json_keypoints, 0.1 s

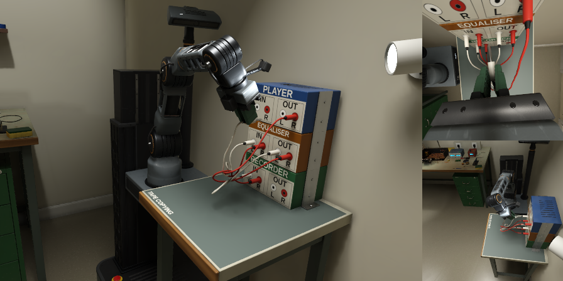R 504 15 272, -4 57 -82, 100 8 0, 13. Base. Camera 1087 -536 431, -77 57 -28, 58 81 6
{"arm": {"points": [509.0, -53.1, 370.4, 487.6, 13.7, 271.6, 520.0, 16.3, 271.7]}, "base": [0.0, 0.0, 0.000]}

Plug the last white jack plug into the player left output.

{"arm": {"points": [515.4, -17.7, 384.5, 506.2, 51.5, 286.4, 526.2, 51.6, 286.6]}}
